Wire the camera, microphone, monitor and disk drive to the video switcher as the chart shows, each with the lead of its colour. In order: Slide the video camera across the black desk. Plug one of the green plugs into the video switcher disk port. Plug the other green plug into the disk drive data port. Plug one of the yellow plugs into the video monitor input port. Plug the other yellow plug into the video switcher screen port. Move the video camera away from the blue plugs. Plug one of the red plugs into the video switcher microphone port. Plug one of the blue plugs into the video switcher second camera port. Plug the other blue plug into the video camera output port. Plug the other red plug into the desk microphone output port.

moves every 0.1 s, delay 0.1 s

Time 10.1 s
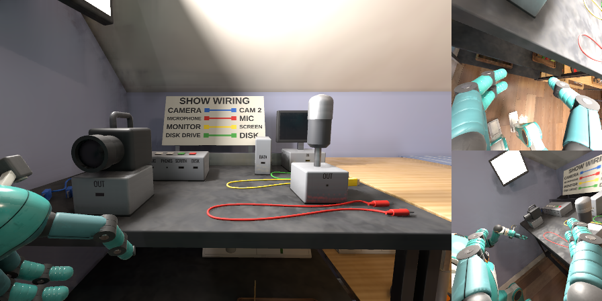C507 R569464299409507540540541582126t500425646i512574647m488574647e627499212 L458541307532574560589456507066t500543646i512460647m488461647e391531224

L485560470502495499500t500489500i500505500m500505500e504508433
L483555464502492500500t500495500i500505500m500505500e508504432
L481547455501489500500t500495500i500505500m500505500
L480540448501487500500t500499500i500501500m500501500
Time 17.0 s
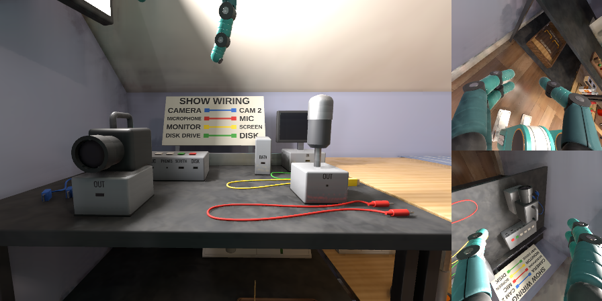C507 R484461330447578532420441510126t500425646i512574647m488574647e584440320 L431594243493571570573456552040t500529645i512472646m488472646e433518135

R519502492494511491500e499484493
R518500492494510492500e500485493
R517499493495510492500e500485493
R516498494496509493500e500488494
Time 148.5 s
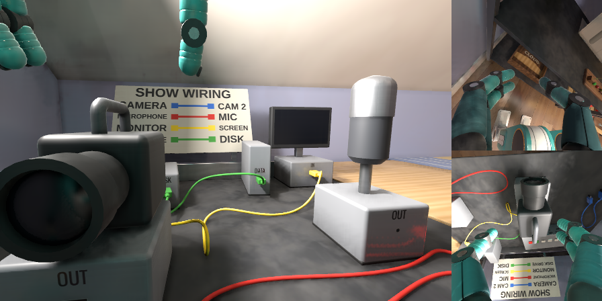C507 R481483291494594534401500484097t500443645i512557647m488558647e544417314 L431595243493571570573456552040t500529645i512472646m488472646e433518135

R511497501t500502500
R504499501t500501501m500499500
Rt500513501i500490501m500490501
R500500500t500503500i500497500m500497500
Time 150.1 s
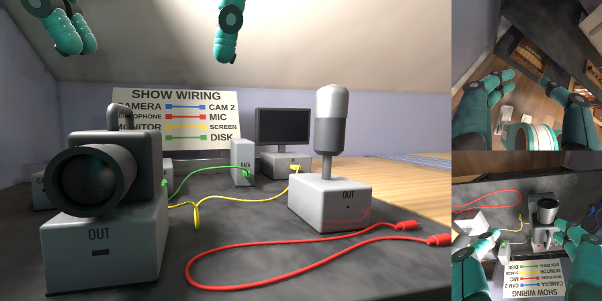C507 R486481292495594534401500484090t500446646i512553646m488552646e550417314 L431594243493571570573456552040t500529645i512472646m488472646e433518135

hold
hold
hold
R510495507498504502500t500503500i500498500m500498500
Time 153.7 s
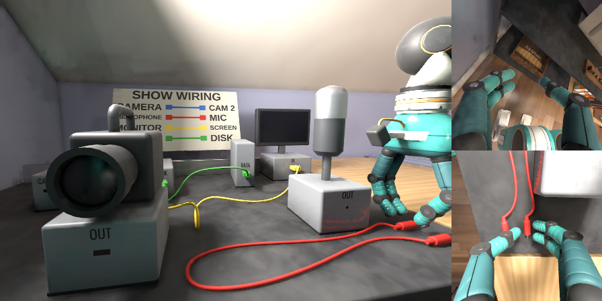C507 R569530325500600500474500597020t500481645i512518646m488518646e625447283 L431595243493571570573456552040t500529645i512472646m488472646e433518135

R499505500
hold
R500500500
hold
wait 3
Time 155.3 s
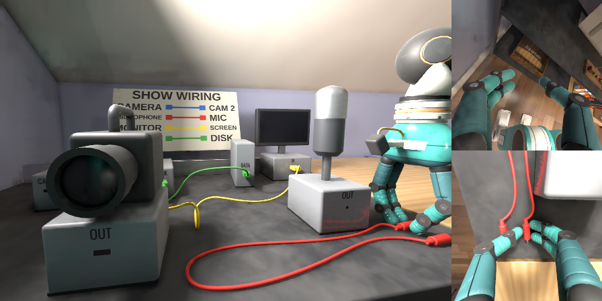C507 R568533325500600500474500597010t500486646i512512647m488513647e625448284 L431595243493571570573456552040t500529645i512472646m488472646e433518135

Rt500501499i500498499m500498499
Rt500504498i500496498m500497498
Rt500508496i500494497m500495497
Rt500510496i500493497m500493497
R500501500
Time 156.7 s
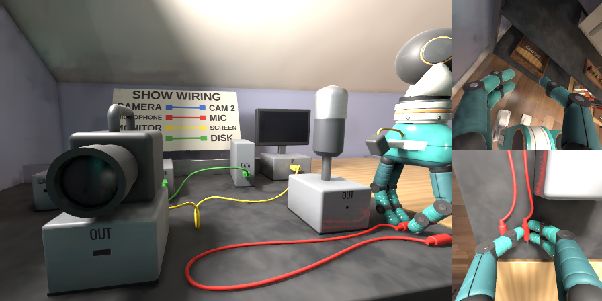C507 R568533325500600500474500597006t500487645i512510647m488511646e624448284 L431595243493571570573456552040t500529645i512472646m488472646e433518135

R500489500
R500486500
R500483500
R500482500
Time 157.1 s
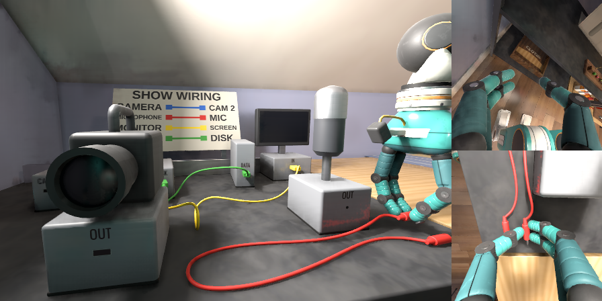C507 R568528325500600501474499597006t500487645i512510647m488511646e625447282 L431595243493571570573456552040t500529645i512472646m488472646e433518135

R500485500
R500489500
hold
hold
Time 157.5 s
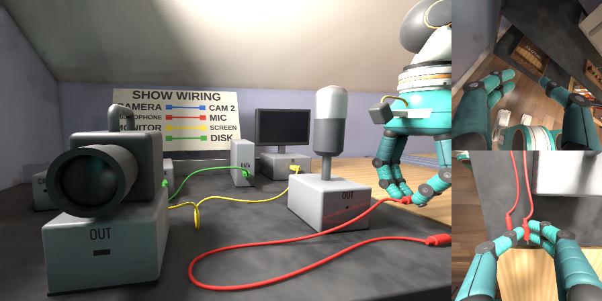C507 R568522325500600501474499597006t500487645i512510647m488511646e626447280 L431595243493571570573456552040t500529645i512472646m488472646e433518135

R500500500
hold
R500498500
R500490500501497500500
R499479500502494500500
R499463498503490500500
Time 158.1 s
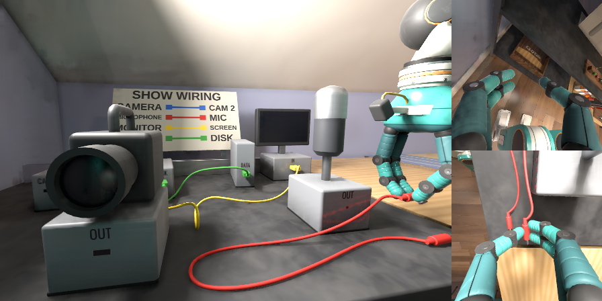C507 R568520325500600501472499596006t500487645i512510647m488511646e626447280 L431595243493571570573456552040t500529645i512472646m488472646e433518135

R497450498504486500500
R494445496505483500500
R490444495506482500500e501502500
R485446493506481501500e498502507
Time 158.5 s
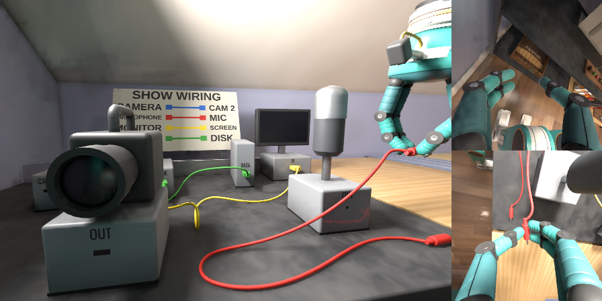C507 R567501324499600507454493589006t500487645i512510647m488511646e627446276 L431595243493571570573456552040t500529645i512472646m488472646e433518135

R478449492506480502500
R469455491505480502500
R461461491505480501500
R453474493505481500500
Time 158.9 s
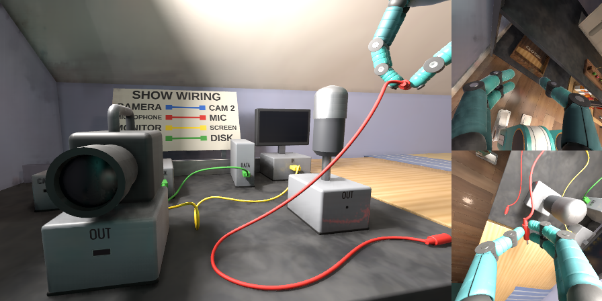C507 R558479321493599515431484571006t500487645i512510647m488511646e625445281 L431594243493571570573456552040t500529645i512472646m488472646e433518135

R447488495505483500500
R446504500504486500500
R447515506504487500500
R451525513503489500500e467492532
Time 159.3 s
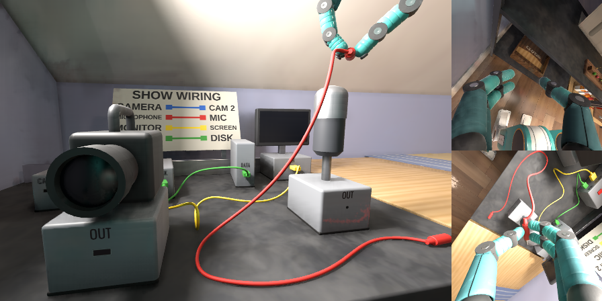C507 R536473320489597520416480550006t500488645i512510647m488511646e613438297 L431595243493571570573456552040t500529645i512472646m488472646e433518135

R455530519502489500500e468497529
R459532522502490500500e468502527
R460533524502490500500
R460531526501489500500
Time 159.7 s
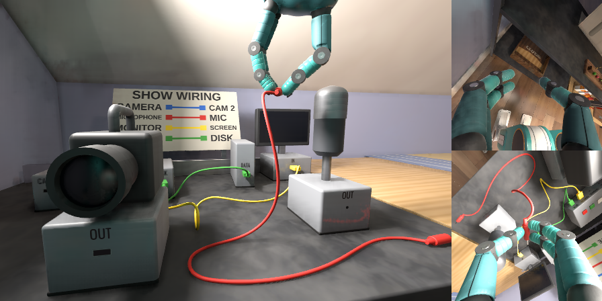C507 R516485327487597521408480535006t500488645i512510647m488511646e598437310 L431595243493571570573456552040t500529645i512472646m488472646e434518135

R459528528499488500500
R457525530498488500500
R456522531497487499500
R455520529496486499500e454511518
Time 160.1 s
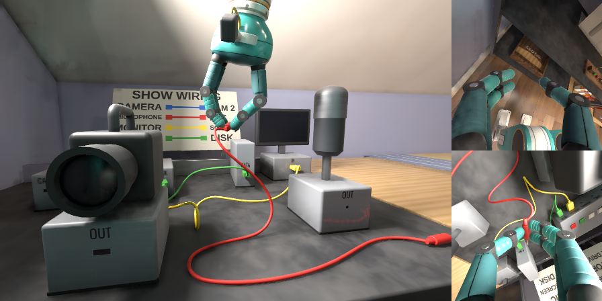C507 R498497338484597517404481519006t500488645i512510647m488511646e582442321 L431594243493571570573456552040t500529645i512472646m488472646e433518135

R452517526496486499500
R448512517497487498500
R446509508497487496500
R445506499498488495500
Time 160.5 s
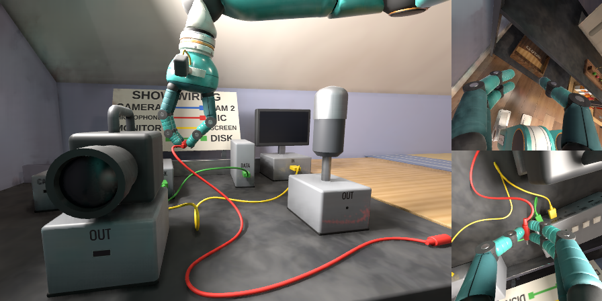C507 R477504347484598507401484500006t500488645i512510647m488511646e559447328 L431595243493571570573456552040t500529645i512472646m488472646e433518135

R445506492498489495500e434505494
R447509483498490495500e437504489
R452514477499491494500e443506485
R462520476499494495500
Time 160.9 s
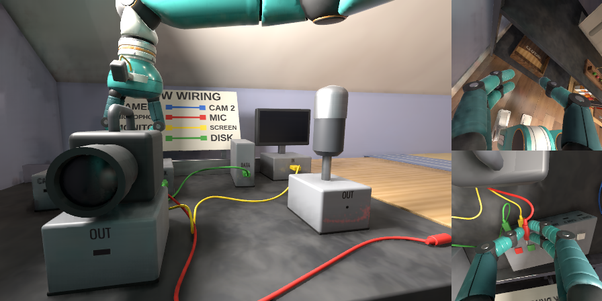C507 R454507344491600500402491484006t500488645i512510647m488511646e532450326 L431595243493571570573456552040t500529645i512472646m488472646e434518135

R472527480499497495500
R483527487500498497500
R492526493500500498500
R497519497500501499500
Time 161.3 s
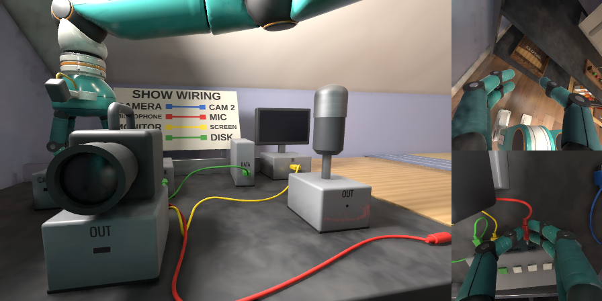C507 R442517335499600498403498477006t500488645i512510647m488511646e515455320 L431594243493571570573456552040t500529645i512472646m488472646e433518135

R498512498
R499505499
R500502499
hold
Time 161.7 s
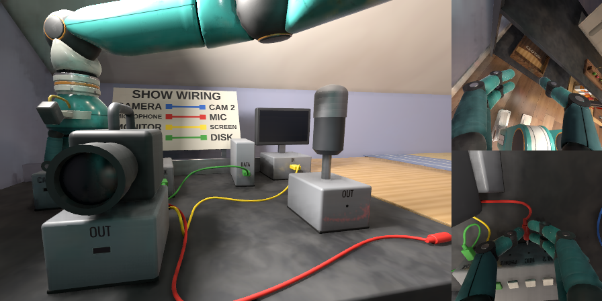C507 R441523334500600498402499478005t500488645i512510647m488511646e513458320 L431594243493571570573456552040t500529645i512472646m488472646e433518135

hold
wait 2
R500499500500500499500
R500500501
R498501506500499500500
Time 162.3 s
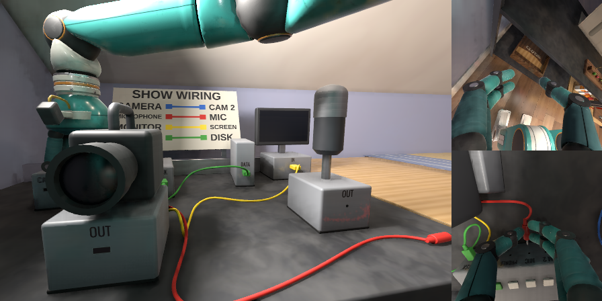C507 R441523334500600498402500478005t500488645i512510647m488511646e513458320 L431594243493571570573456552040t500529645i512472646m488472646e433518135

R497501511501498500500
R497501512501498499500
R498501510
R498500508
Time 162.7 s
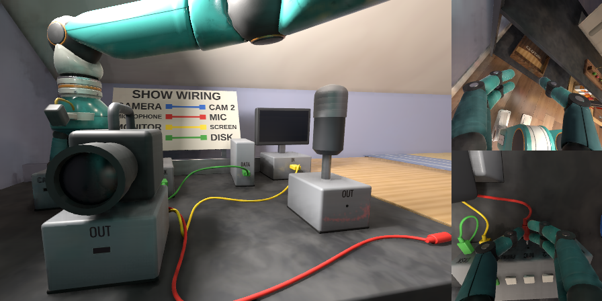C507 R440523338501600499403501476005t500488645i512510647m488511646e511459319 L431594243493571570573456552040t500529645i512472646m488472646e433518135

R498500507
R498500506
R499500504t500505498m500496499
Rt500504499i500495498m500497499
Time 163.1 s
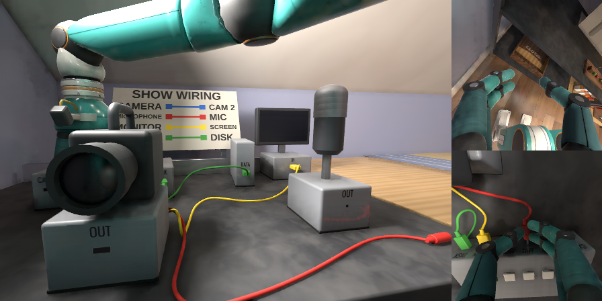C507 R439523341501600499403501476002t500490644i512508646m488510646e508460317 L431594243493571570573456552040t500529645i512472646m488472646e433518135

R500500501t500501500m500498500
Rt500502499i500499500m500498499
R500500500t500501502i500499502m500498501
Rm500498501
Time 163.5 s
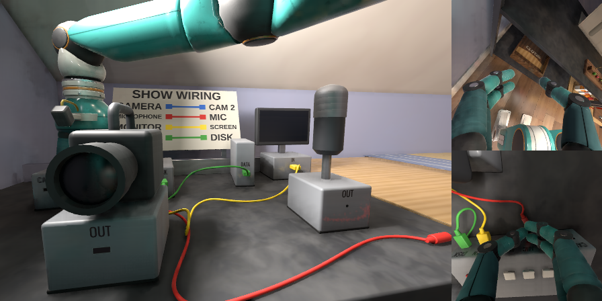C507 R439523342501600499403501476000t500493643i512505645m488506645e508460317 L431594243493571570573456552040t500529645i512472646m488472646e433518135

hold
Rt500501500i500499500m500499500
Rt500505498i500496498m500497499
Rt500508496i500493497m500494498
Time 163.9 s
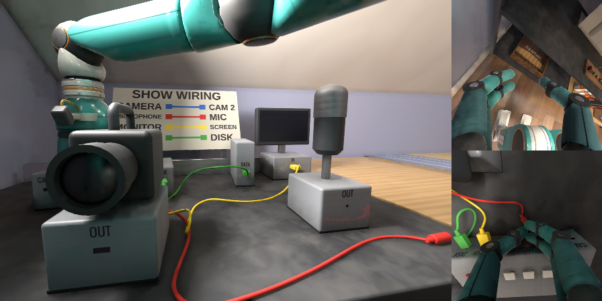C507 R439523342501600499403501476000t500493645i512504647m488505646e508460317 L431594243493571570573456552040t500529645i512472646m488472646e433518135

Rt500508496
Rm500495498
R500500499500499500500t500506497i500495498
R498498496501495500500t500501499i500500499m500500499
R496496493502491501500t500496500i500505500m500505500
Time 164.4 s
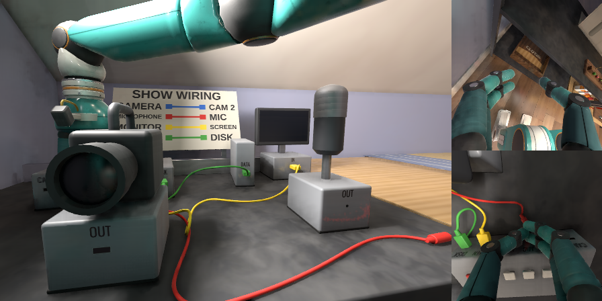C507 R439523341501600499403501475000t500495644i512503646m488503646e508460317 L431594243493571570573456552040t500529645i512472646m488472646e433518135

R495494491503488502500t500486501i500515501m500515501
R495495492503488502500t500493501i500508501m500507501
R496496493503491501500t500488501i500513501m500512501
R497497495502494501500t500492500i500509500m500508500
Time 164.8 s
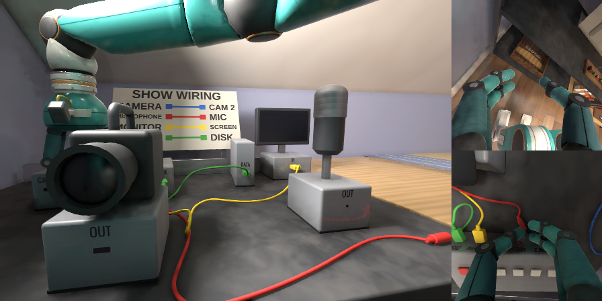C507 R437521338499600503408500460009t500486645i512512646m488513646e510459318 L431594243493571570573456552040t500529645i512472646m488472646e433518135

Rt500493500
Rm500504500
hold
hold
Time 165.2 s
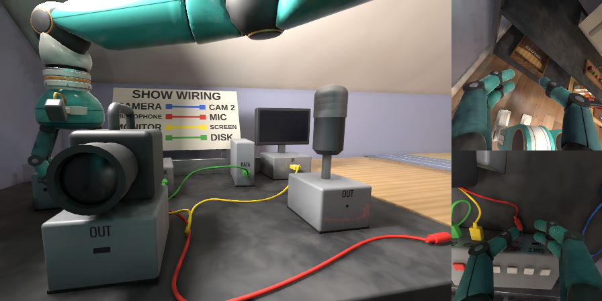C507 R436520337498600505410500455025t500478645i512521647m488520647e510458318 L431594243493571570573456552040t500529645i512472646m488472646e433518135

R504507505498497499500i500499500
R508514510497494498500i500499500
R509518510497493498500t500504499i500497499m500497499
R506518508498494499500t500501500i500499500m500499500
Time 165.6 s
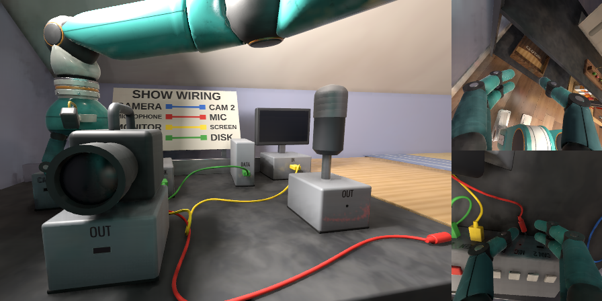C507 R438524340499600502413500451025t500478645i512520646m488521647e510460318 L431594243493571570573456552040t500529645i512472646m488472646e433518135

R504516505499497499500
R501513502
R500510500
R500507500
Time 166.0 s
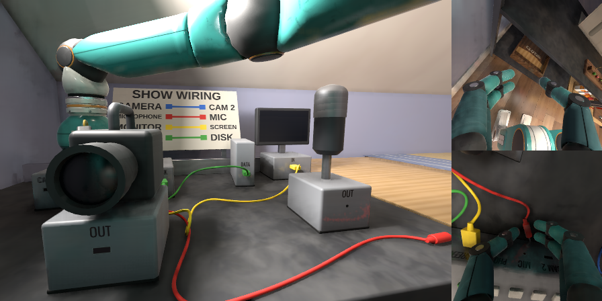C507 R440531341500600500415500447023t500480645i512520646m488520646e510465319 L431594243493571570573456552040t500529645i512472646m488472646e433518135

hold
hold
hold
R499501500
R499502500
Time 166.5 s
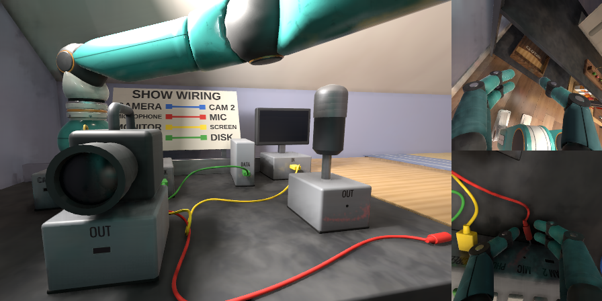C507 R440532341500600500415500447023t500479645i512520646m488520646e510466319 L431594243493571570573456552040t500529645i512472646m488472646e433518135

R499503500
hold
R500502500t500504500i500495500m500495500
hold
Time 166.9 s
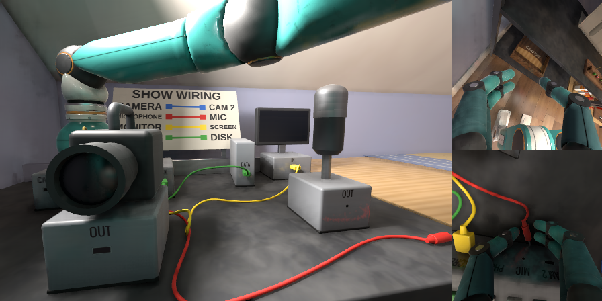C507 R439533341500600500415500447023t500479645i512519646m488520646e510466318 L431594243493571570573456552040t500529645i512472646m488472646e433518135

Rt500504500m500495500
Rt500504500i500495500m500495500
R500502500t500504500m500495500
Rt500504500i500496500m500495500
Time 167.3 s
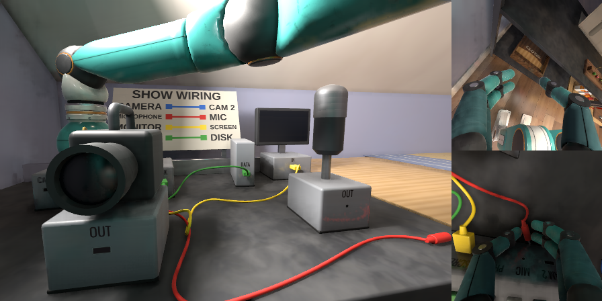C507 R439533341500600500415500447013t500484645i512514646m488514647e510466318 L431594243493571570573456552040t500529645i512472646m488472646e433518135

Rt500499500i500495500m500500499
Rt500499500
Ri500495500m500501500
Ri500501500
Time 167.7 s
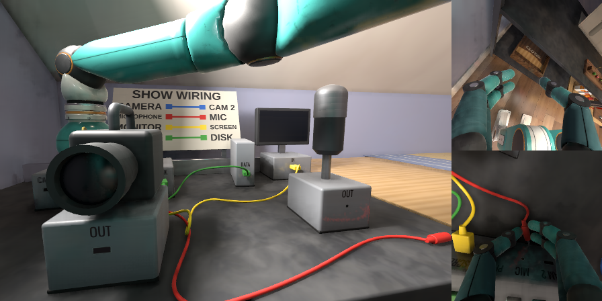C507 R439533341500600500415500447010t500485645i512510646m488514646e509466318 L431594243493571570573456552040t500529645i512472646m488472646e433518135

Rt500504499i500498499m500497499
Rt500507497i500496498m500494498
Rt500509497i500494498m500493498
R500503500
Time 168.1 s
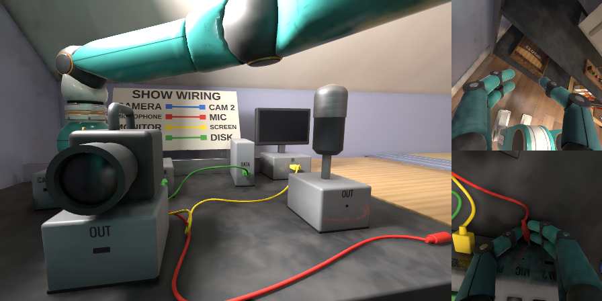C507 R439533341500600500415500447008t500486645i512509646m488513646e509466318 L431594243493571570573456552040t500529645i512472646m488472646e433518135

Rm500495498
hold
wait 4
R501500500
R501497499
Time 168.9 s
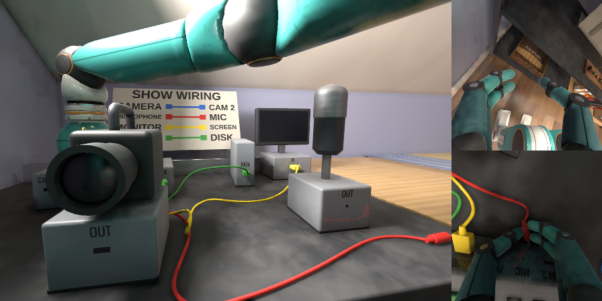C507 R439533341500600500415500447007t500486645i512509646m488512646e509466318 L431594243493571570573456552040t500529645i512472646m488472646e433518135

R501491496
R502486494500502500500
R502487495499507500500i500493497
R501491497499513500500
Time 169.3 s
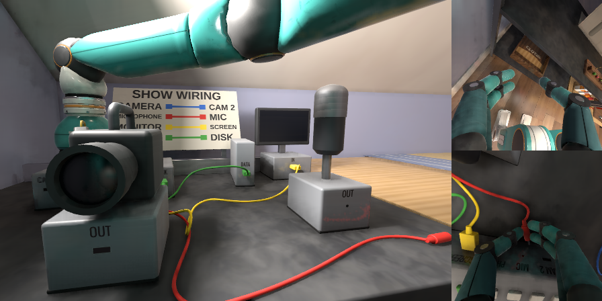C507 R440530340500600500415500448007t500487645i512509646m488512646e511464319 L431594243493571570573456552040t500529645i512472646m488472646e433518135

R499494499500516500500
R499495499500517500500
R499496499500516500500
R500496499500515501500
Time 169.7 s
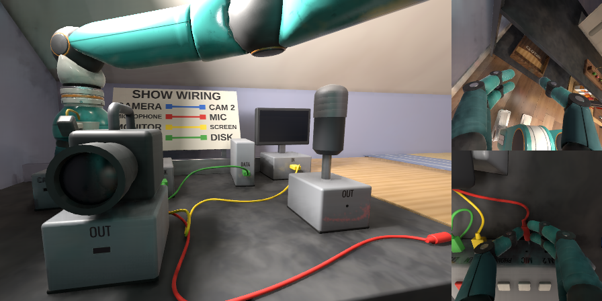C507 R440526339500600500405500468007t500487645i512509646m488512646e511463319 L431594243493571570573456552040t500529645i512472646m488472646e433518135

R500497500500511501500
R500498500499507500500
R500500500499504500500
R500500500
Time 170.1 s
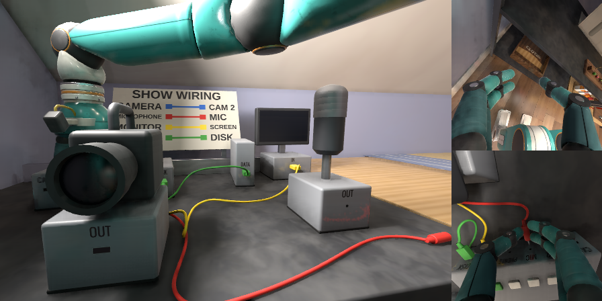C507 R440525339500600499401500484007t500487645i512509646m488512646e511462319 L431594243493571570573456552040t500529645i512472646m488472646e433518135

R500500500
hold
hold
R500498500
R499497501
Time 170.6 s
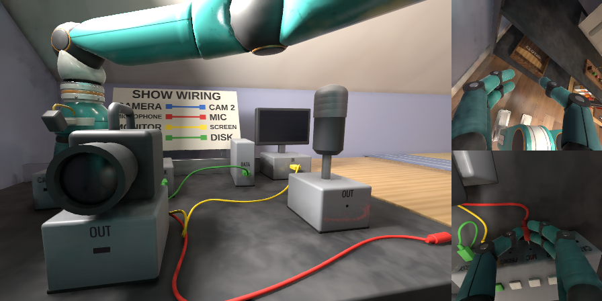C507 R440525339499600499401499486007t500487645i512509646m488512646e512462319 L431594243493571570573456552040t500529645i512472646m488472646e433518135

R499498502
R498499502
R499500502
hold
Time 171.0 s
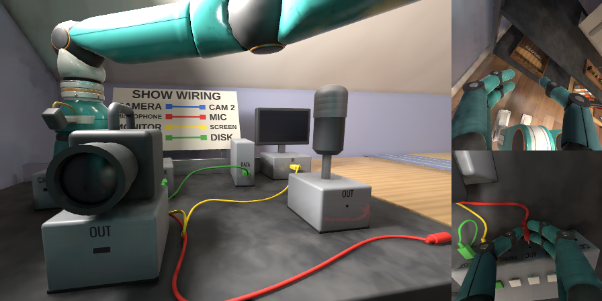C507 R439524339500600499401499485007t500487645i512509646m488512646e511462319 L431594243493571570573456552040t500529645i512472646m488472646e433518135

hold
hold
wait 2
R500499502
R499499503
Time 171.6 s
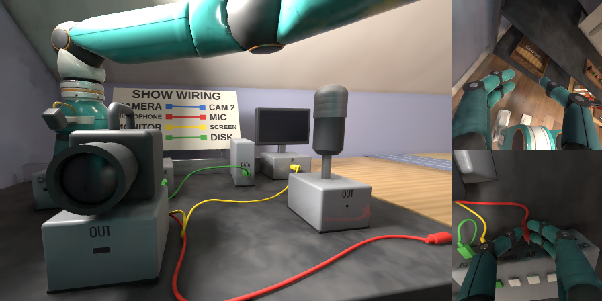C507 R439524340499600499401499486007t500487645i512509646m488512646e511462319 L431594243493571570573456552040t500529645i512472646m488472646e433518135

R499500503
R499500503
R499500504
R498500503
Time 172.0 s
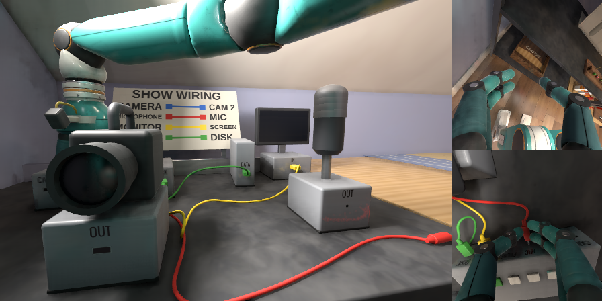C507 R439524341499600499401499486007t500487645i512509646m488512646e510462318 L431594243493571570573456552040t500529645i512472646m488472646e433518135

R499500503501500500500
hold
R500500502
hold
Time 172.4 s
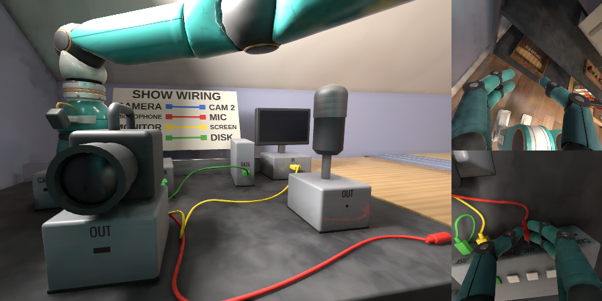C507 R438524342500600500401499485007t500487645i512509646m488512646e509463318 L431594243493571570573456552040t500529645i512472646m488472646e433518135

hold
Rt500506498i500495498m500497499
Rt500502499i500498499m500499499
Rt500499500i500501500m500501500
Rt500498500i500502500m500502500
Rt500497500i500504500m500504500
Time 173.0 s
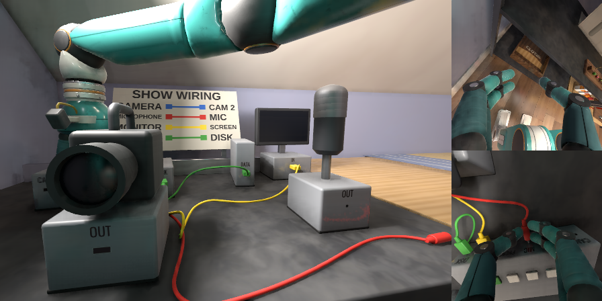C507 R438524342500600500401499485008t500486645i512510646m488513646e509463318 L431594243493571570573456552040t500529645i512472646m488472646e433518135

Rt500497500
Rt500498500m500503500
hold
Rm500502500
